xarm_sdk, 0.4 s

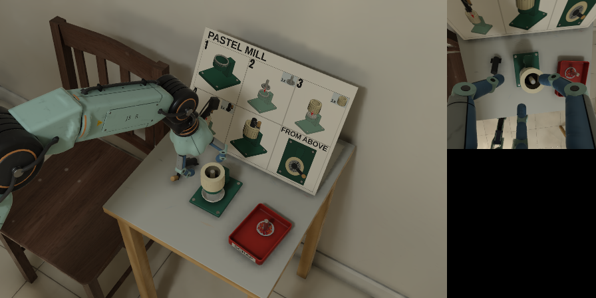R 597 17 155, 25 1 -97, -32 -94 -10, 67, tips 0 -41 146, 36 21 147, -36 21 146. Base. Camera 136 -567 1128, 42 46 -79, 74 -67 0
arm.set_servo_cartesian([596.6, 17.4, 155.3, -174.3, -13.5, -20.0])
arm.set_gripper_position(398)
arm.move_thumb(0.0, -41.4, 146.5)
arm.move_index(35.7, 20.5, 146.6)
arm.move_middle(-35.5, 20.9, 146.4)
base.move(0.0, 0.0, 0.0)

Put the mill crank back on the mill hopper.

arm.set_servo_cartesian([584.4, 43.1, 139.7, -177.0, -29.0, -1.0])
arm.set_gripper_position(399)
arm.move_thumb(0.0, -40.9, 146.4)
arm.move_index(36.2, 19.9, 146.4)
arm.move_middle(-35.3, 21.1, 145.9)
